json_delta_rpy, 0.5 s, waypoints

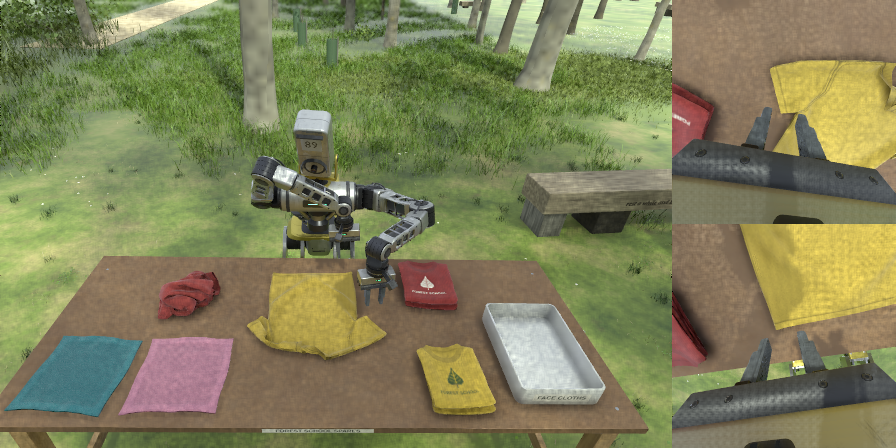R 270 108 855, 0 7 -100, -1 -100 -7, 38. L 530 191 864, 0 0 -100, 22 -98 0, 34. Base. Camera 1523 35 1803, -84 2 -54, 1 100 2

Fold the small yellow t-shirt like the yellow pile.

{"right": {"position": {"x": -3.7, "y": 13.6, "z": -89.0}, "rotation": {"roll": -4.3, "pitch": 0.2, "yaw": 0.1}, "grip": 0.31}, "left": {"position": {"x": 1.7, "y": -1.9, "z": -98.1}, "rotation": {"roll": 0.1, "pitch": 0.1, "yaw": 11.8}}, "base": {"forward": -0.1, "left": 0.0, "turn_left": 0.0}}
